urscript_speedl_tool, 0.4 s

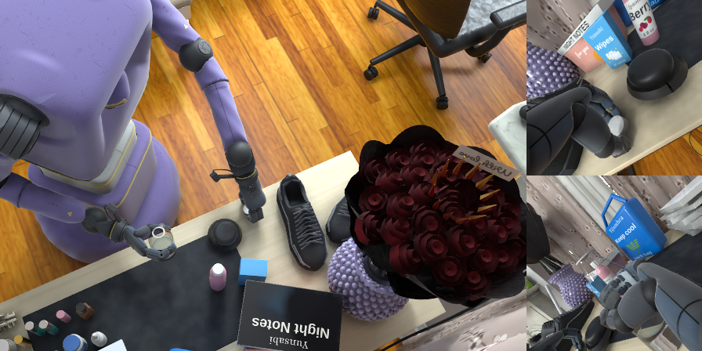R -136 1512 449, 96 8 28, 29 0 -96, 38, tips 18 18 104, 26 72 106, 7 72 106. L 81 1602 566, 0 100 0, -52 0 85, 34, tips 17 -12 106, 26 -62 107, 7 -62 107. Camera 2337, 7 92 39, 100 -8 0

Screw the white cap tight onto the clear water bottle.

speedl(in_tool([0.000, 0.000, 0.000, 0.00, 0.00, 0.00]), a=5) # right
rq_move(194) # right
set_thumb([-0.001, 0.003, -0.001]) # right
set_index([0.000, -0.005, -0.002]) # right
set_middle([0.000, -0.005, -0.002]) # right
speedl(in_tool([0.000, 0.000, 0.000, 0.00, 0.00, 0.00]), a=5) # left
rq_move(218) # left
set_thumb([0.000, -0.011, 0.000]) # left
set_index([0.000, 0.014, 0.000]) # left
set_middle([0.000, 0.014, 0.000]) # left
